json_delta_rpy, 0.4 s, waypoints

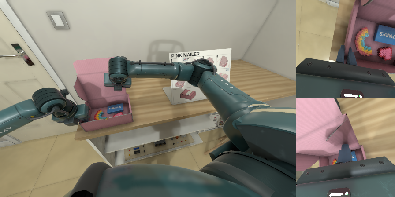R 562 -72 942, 66 2 -75, -21 -96 -21, 0. L 493 125 848, 34 -6 -94, -19 -98 0, 9. Base. Head -25 42. Camera 105 -35 1245, 67 -31 -67, -42 -91 0

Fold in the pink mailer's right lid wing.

{"right": {"position": {"x": -42.3, "y": -26.1, "z": 1.1}, "rotation": {"roll": 7.7, "pitch": 2.8, "yaw": 1.6}, "grip": 0.01}, "left": {"position": {"x": -0.9, "y": -0.7, "z": 0.1}, "rotation": {"roll": 0.0, "pitch": 0.0, "yaw": -1.0}, "grip": 0.00}}
